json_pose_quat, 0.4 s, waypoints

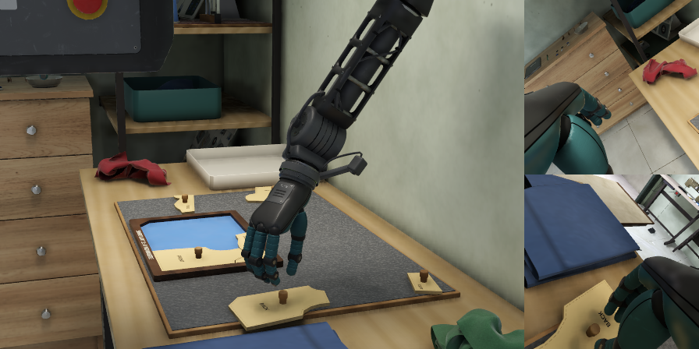R -25 -334 66, 1 -2 -100, -52 85 -2, 29, tips 15 25 124, 21 69 125, 4 68 125, -12 69 122. L 459 -4 332, 0 0 -100, -100 0 0, 96, tips 15 12 123, 21 -106 124, 4 -106 125, -13 -107 122. Base. Camera -971 -9 478, 93 -29 -25, -29 -96 1
{"right": {"position": [-0.025, -0.334, 0.066], "rotation": [0.000, 0.272, -0.962, 0.011], "gripper": 0.029, "thumb": [0.015, 0.025, 0.124], "index": [0.021, 0.069, 0.125], "middle": [0.004, 0.068, 0.125], "ring": [-0.012, 0.069, 0.122]}, "left": {"position": [0.459, -0.004, 0.332], "rotation": [0.000, 0.707, -0.707, 0.000], "gripper": 0.096, "thumb": [0.015, 0.012, 0.123], "index": [0.021, -0.106, 0.124], "middle": [0.004, -0.106, 0.125], "ring": [-0.013, -0.107, 0.122]}, "base": [0.000, 0.000, 0.000]}

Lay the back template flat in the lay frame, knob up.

{"right": {"position": [-0.033, -0.337, 0.062], "rotation": [0.002, 0.264, -0.965, 0.005], "thumb": [0.015, 0.024, 0.124], "ring": [-0.013, 0.069, 0.122]}, "left": {"position": [0.460, -0.004, 0.332]}}
